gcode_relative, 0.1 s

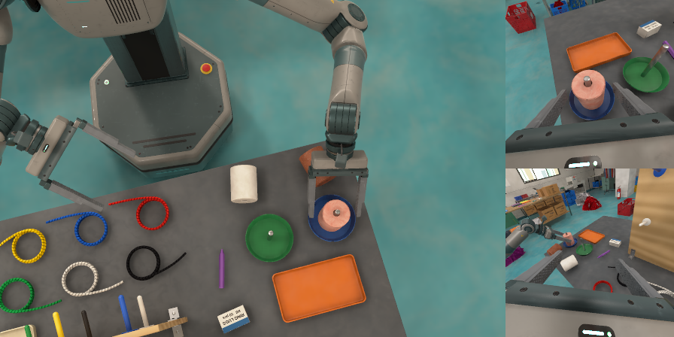R 542 -17 275, 50 75 -43, 69 -64 -32, 128. L 655 485 68, 70 -10 -71, -13 -99 0, 108. Camera 838 237 1356, -25 4 -97, 15 99 1

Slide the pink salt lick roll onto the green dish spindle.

T1 G91 G1 X0.0 Y-0.1 Z0.0
T2 G91 G1 X3.0 Y-0.4 Z-3.0
